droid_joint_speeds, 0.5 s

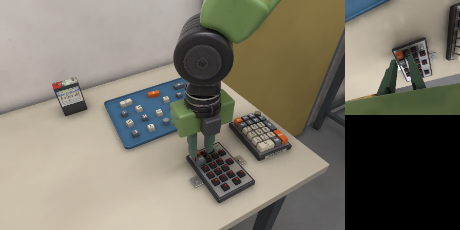R joints -7 30 119 0 30 59, 716 82 40, 0 0 -100, -79 -61 0, 27. Torso joints 551. Base. Camera 655 434 452, 24 -72 -65, -96 -28 -5

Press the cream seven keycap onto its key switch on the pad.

[0.22, 0.03, -0.08, 0.00, 0.05, 1.16, 0.75, 0.000, 0.000, 0.000, 0.000]
